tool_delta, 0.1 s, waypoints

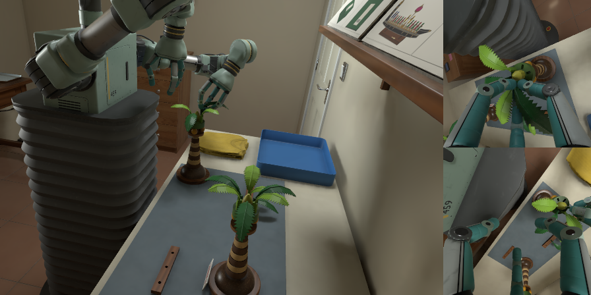R -148 264 964, -13 99 8, 99 13 -7, 70, tips 0 -43 147, 37 21 147, -37 21 146. L -27 357 1059, -50 83 -26, -1 30 95, 2, tips 0 10 145, 8 -5 145, -8 -4 145. Base. Camera 648, 4 43 90, 100 -10 0

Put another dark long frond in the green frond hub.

R498500500500500500501i500500500m500500500 L500499501500500500498t500499499i496501498m503500499 B500500500
